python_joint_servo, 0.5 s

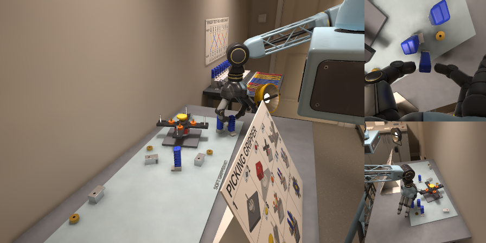R joints 102 95 66 120 -107 71 144, 420 -369 83, 1 0 -100, -53 -85 -1, 38, tips 0 -32 158, 30 125 157, 0 30 160, -30 124 157. Torso joints 693. Camera 173 515 505, 44 -79 -43, -88 -47 -4
arm.servo_j([1.774, 1.652, 1.153, 2.096, -1.867, 1.247, 2.512])
arm.gripper.move(0.038)
arm.move_thumb(0.000, -0.032, 0.158)
arm.move_index(0.030, 0.125, 0.157)
arm.move_middle(0.000, 0.030, 0.160)
arm.move_ring(-0.030, 0.124, 0.157)
torso.move(0.693)

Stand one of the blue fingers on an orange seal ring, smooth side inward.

arm.servo_j([1.770, 1.674, 1.131, 2.079, -1.895, 1.235, 2.512])
arm.gripper.move(0.024)
arm.move_thumb(0.000, -0.026, 0.158)
arm.move_middle(0.000, 0.021, 0.159)
arm.move_ring(-0.030, 0.123, 0.158)
